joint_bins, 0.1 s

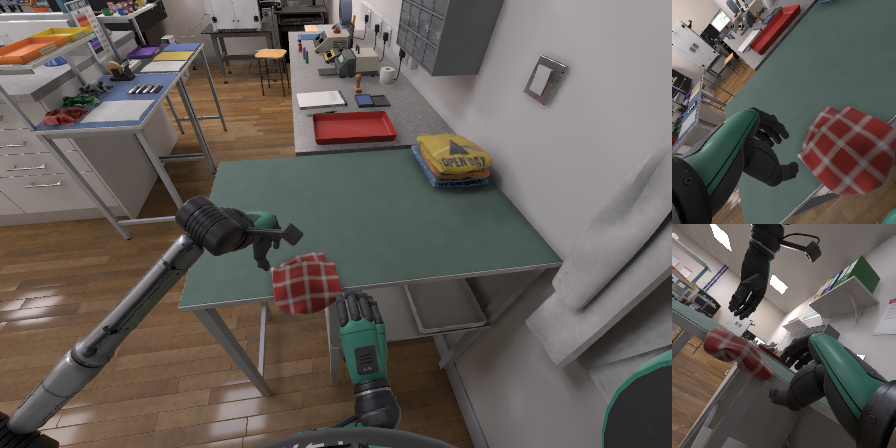R joints -20 30 -51 113 -104 -57 109, 329 -63 915, 85 3 -53, 53 3 85, 44, tips 15 17 124, 21 76 125, 4 76 125, -13 77 121, -27 78 110. L joints 25 29 -39 118 19 -84 34, 449 76 973, 0 0 -100, -97 24 0, 40, tips 15 -19 124, 21 -74 125, 4 -74 125, -13 -75 122, -27 -77 109. Torso joints 365. Base. Head -8 45. Camera 92 -11 1423, 68 -10 -72, -14 -99 0

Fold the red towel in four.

128 128 128 128 128 128 128 117 128 128 128 128 128 128 128 128 128 128 128 128 128 128 128 125 124 125 125 117 126 138 97 128 131 128 128 127 128 128 128 128 128 128 128 128 128 128 128 128 128 128 128 128
